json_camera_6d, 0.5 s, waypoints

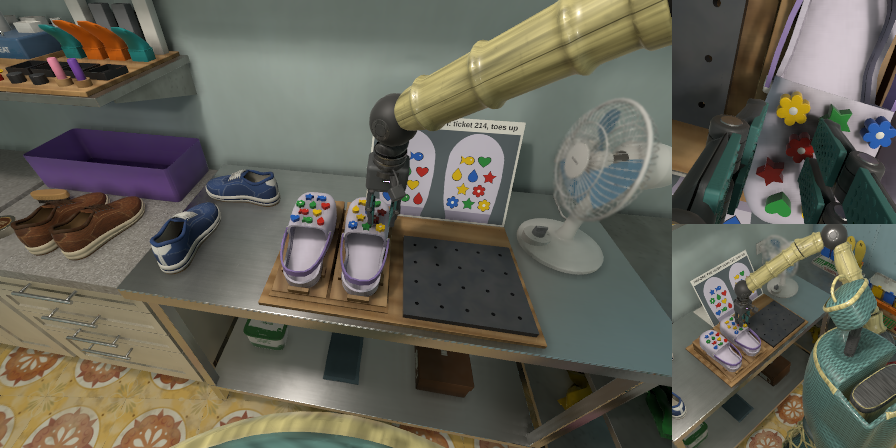R 106 -26 689, 2 66 75, -99 -11 13, 35. Base. Camera 615, 0 -74 -67
{"arm": {"position": [0.106, -0.026, 0.689], "rotation": [-0.169, 0.739, -0.652, -0.985, -0.113, 0.127], "gripper": 0.035}, "base": [0.000, 0.000, 0.000]}

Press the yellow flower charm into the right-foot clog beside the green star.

{"arm": {"position": [0.107, -0.027, 0.691], "rotation": [-0.169, 0.739, -0.653, -0.985, -0.112, 0.128], "gripper": 0.035}, "base": [0.000, 0.000, 0.000]}
